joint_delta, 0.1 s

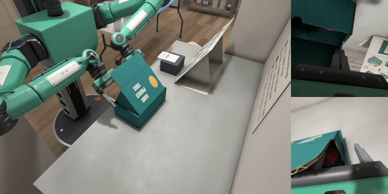R joints 97 43 -93 135 45 -92 98, 548 -146 128, 77 -5 -64, -9 -100 -4, 81. L joints 113 27 -109 129 -133 83 111, 555 55 129, 80 -3 -59, 2 100 -3, 2. Torso joints 478. Base. Camera 936 -547 689, -38 59 -71, 84 54 -1

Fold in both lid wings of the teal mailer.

R499500500499499501500509 L500500500500498501502498 B500500500
